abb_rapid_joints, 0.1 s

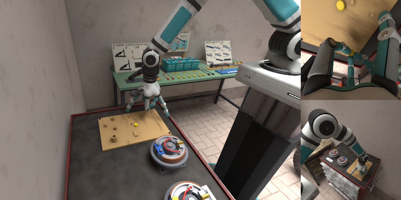R joints 27 44 103 0 33 97, 530 -240 40, 0 0 -100, -56 -83 0, 11, tips 0 -13 132, 94 -31 143, 8 11 133, -8 10 132, -93 -30 144. Torso joints 881. Base. Camera 811 324 476, -39 -76 -52, -90 43 5
MoveAbsJ [27.0,43.5,103.1,-0.2,33.2,97.0], vmax, fine, tool0;
g_MoveTo 10.7;
Set_thumb [0.0,-13.3,131.7];
Set_index [93.9,-30.7,142.8];
Set_middle [8.0,11.1,132.6];
Set_ring [-7.9,10.5,132.0];
Set_little [-92.9,-30.3,143.7];
Set_torso [881.0];
Set_base [0.0,0.0,0.0];

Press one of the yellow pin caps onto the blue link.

MoveAbsJ [22.7,39.4,105.0,-0.1,35.6,98.2], vmax, fine, tool0;
g_MoveTo 0.0;
Set_thumb [0.0,-8.4,128.1];
Set_index [89.1,-28.8,144.7];
Set_middle [4.9,6.1,128.7];
Set_ring [-4.9,6.7,128.8];
Set_little [-91.2,-30.0,144.4];
Set_base [0.1,-0.1,0.0];
